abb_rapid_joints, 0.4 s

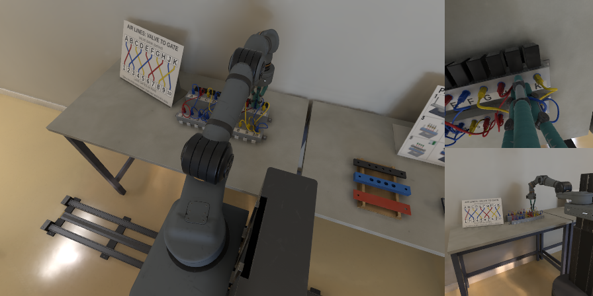R joints 80 14 68 42 -24 83 -57, 59 -661 85, 0 0 -100, -87 -50 0, 12. Torso joints 834. Base. Camera -37 103 797, 19 -55 -82, -95 -32 0
MoveAbsJ [79.6,13.6,68.0,42.2,-24.0,83.1,-56.9], vmax, fine, tool0;
g_MoveTo 11.7;
Set_torso [833.9];
Set_base [0.0,0.0,0.0];

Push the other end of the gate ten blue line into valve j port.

MoveAbsJ [80.2,12.8,70.2,40.4,-24.0,83.1,-56.8], vmax, fine, tool0;
g_MoveTo 0.0;
Set_torso [833.0];
